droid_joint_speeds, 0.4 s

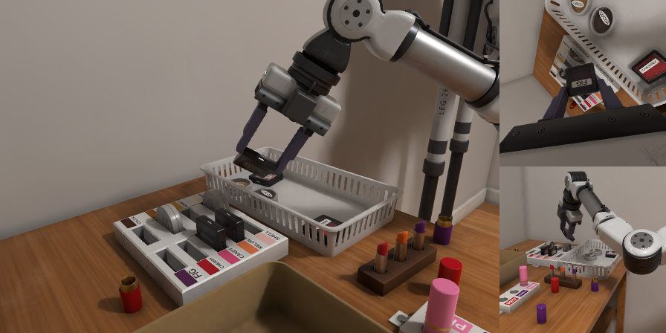R joints -25 71 59 89 -69 -87 -95, 852 -218 139, 29 -44 -85, -59 62 -52, 55. Torso joints 573. Camera 1246 111 316, -69 -63 -36, -66 75 -3

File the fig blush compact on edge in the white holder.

[0.23, 0.32, 0.39, -0.42, 0.53, 0.48, 1.08, 0.54, -0.002]
